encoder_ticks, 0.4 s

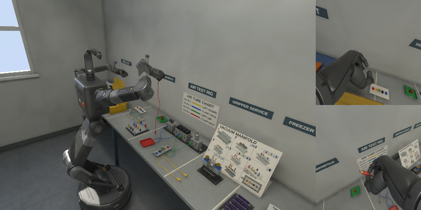R joints 129 59 -94 119 72 -81 122, 478 -214 525, 50 49 -71, 70 -71 0, 0, tips 16 35 106, 19 56 108, 7 45 62, -10 43 55, -22 42 51. L joints 95 88 -88 96 102 -37 51, 514 446 370, 39 -66 -64, -86 -50 -1, 7, tips 18 -31 107, 18 -63 108, 6 -43 74, -10 -41 66, -21 -39 60. Torso joints 367. Base. Camera -372 -1340 924, 55 73 -41, 81 -59 3
3512,2723,984,3405,2869,1131,3437,0,16,35,106,19,56,108,7,45,62,-10,43,55,-22,42,51,3124,3051,1043,3137,3205,1627,2625,7,18,-31,107,18,-63,108,6,-43,74,-10,-41,66,-21,-39,60,367,0,0,2048

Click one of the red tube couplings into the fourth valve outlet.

3440,2820,914,3515,2758,1133,3522,0,19,47,99,21,44,99,7,46,62,-10,43,55,-22,42,51,3124,3051,1042,3137,3205,1628,2625,8,18,-31,107,17,-63,108,6,-43,74,-10,-41,66,-21,-39,60,367,0,0,2048
